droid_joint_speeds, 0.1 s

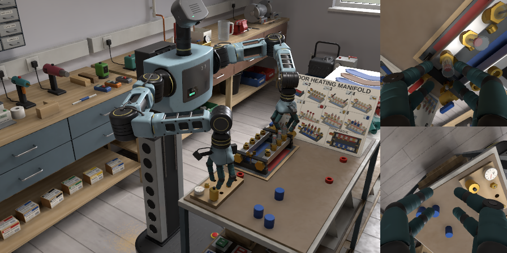R joints 81 70 -75 101 -91 97 63, 464 -356 174, 0 1 -100, -84 54 0, 30, tips 19 -23 131, 19 23 131, -19 23 131, -19 -23 131. L joints 105 52 -112 112 -85 77 -77, 441 197 122, 0 0 -100, -71 -71 0, 31, tips 18 23 131, 19 -24 131, -19 -23 131, -19 24 131. Torso joints 739. Base. Camera 996 -1211 889, -54 71 -46, 80 60 -2

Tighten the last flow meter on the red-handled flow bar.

[-0.02, 0.01, -0.01, 0.01, -0.01, -0.03, 0.00, 0.73, 0.000, 0.000, 0.000, 0.000, 0.000, 0.000, 0.000, 0.000, 0.000, 0.000, 0.000, 0.000, -0.09, -0.05, -0.07, -0.03, -0.11, -0.11, 0.04, 0.79, 0.000, -0.020, 0.000, 0.000, 0.020, 0.000, 0.000, 0.026, 0.000, 0.000, -0.026, 0.000, 0.011, 0.000, 0.000, 0.00]
